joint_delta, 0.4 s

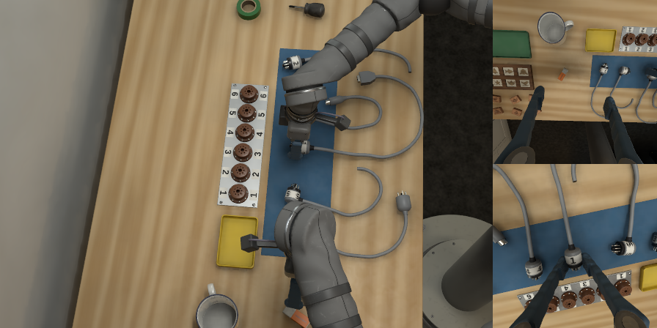R joints 75 13 -88 76 -132 97 -160, 571 14 38, 2 9 -100, -25 97 8, 29. L joints 90 65 -78 116 139 -125 104, 451 324 234, 0 0 -100, 14 -99 0, 124. Camera 378 610 1498, 18 -33 -93, -93 -37 -5

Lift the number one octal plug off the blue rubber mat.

R581470502431563617516471
